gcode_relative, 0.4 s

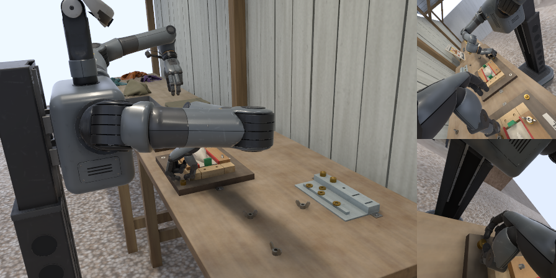R 300 69 39, 0 0 -100, -88 47 0, 1, tips 18 33 108, 25 59 109, 6 44 75, -13 40 67. L 416 539 242, 1 0 -100, 0 100 0, 71, tips 16 -3 123, 27 -90 125, 6 -90 125, -13 -40 66. Base. Camera 23 -981 542, 32 89 -32, 93 -36 -6

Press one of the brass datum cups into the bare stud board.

T1 G91 G1 X-0.4 Y0.0 Z-12.3 A0.0 B0.0 C-0.2 S1.7
T2 G91 G1 X0.0 Y0.0 Z0.0 A0.0 B0.0 C0.0 S71.1
